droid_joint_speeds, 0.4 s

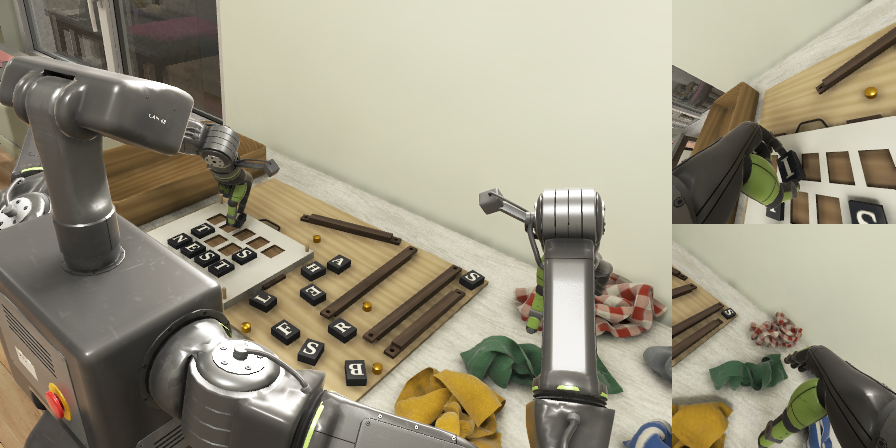R joints 77 70 -42 103 -105 93 -154, 480 -387 219, 0 0 -100, 100 0 0, 96, tips 15 -12 123, 21 106 124, 4 106 125, -13 107 122, -28 104 102. L joints 118 55 -122 113 68 -79 87, 482 307 72, -12 6 -99, -86 -50 8, 24, tips 15 -20 124, 15 -73 125, 6 -45 63, -10 -43 56, -22 -42 51. Torso joints 300. Base. Camera -211 -552 724, 66 54 -52, 66 -75 5

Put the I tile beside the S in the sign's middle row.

[0.00, 0.00, 0.00, 0.00, 0.00, 0.00, 0.00, 0.00, 0.000, 0.000, 0.000, 0.000, 0.000, 0.000, 0.000, 0.000, 0.000, 0.000, 0.000, 0.000, 0.000, 0.000, 0.000, 0.05, 0.20, 0.04, 0.37, -0.03, 0.16, -0.53, 0.91, 0.000, 0.000, 0.000, 0.000, 0.000, 0.000, 0.000, 0.000, 0.000, 0.000, 0.000, 0.000, 0.000, 0.000, 0.000, 0.000, 0.000, 0.000, 0.000]
